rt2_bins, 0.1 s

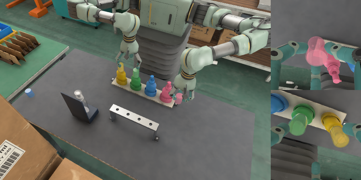R 386 -60 206, 0 0 -100, -20 -98 0, 96, tips 0 -56 147, 49 28 146, -48 28 146. L 471 257 188, 1 0 -100, 70 -72 0, 31, tips 0 25 146, 20 -11 145, -20 -12 145. Base. Camera 1012 274 861, -56 -26 -79, -44 90 1

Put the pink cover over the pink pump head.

0 128 128 128 128 128 128 82 128 128 128 128 128 128 128 128 128 114 116 138 128 128 128 226 128 128 128 128 128 128 128 128 128 128 128 128
